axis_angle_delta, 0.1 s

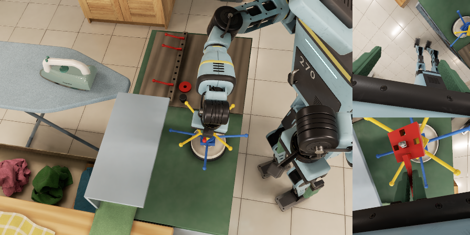R 496 -3 243, 6 -27 -96, -84 51 -19, 7. L 401 312 519, 0 0 -100, 0 -100 0, 110. Base. Camera 698 519 1323, -10 -49 -87, -93 37 -10

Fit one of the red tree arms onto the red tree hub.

right position: 0.1 0.1 -0.4; gripper: 0.0
left position: 0.0 0.0 0.0
base: 0.0 0.0 0.0
